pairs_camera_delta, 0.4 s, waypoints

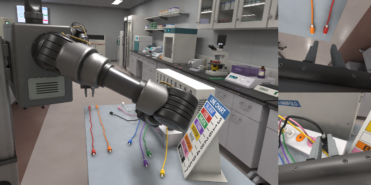R 151 128 1069, 58 30 76, 74 21 -64, 15. L -331 15 1482, -14 75 65, -97 2 -23, 32. Base. Camera 519, 5 -97 -25

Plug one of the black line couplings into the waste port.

R: position x=-2 y=+9 z=+2 rotation rx=+0.2 ry=+0.1 rz=-0.5 grip=-15 | L: position x=+0 y=+0 z=+0 | base forward=+0 left=+0 turn_left=+0.0
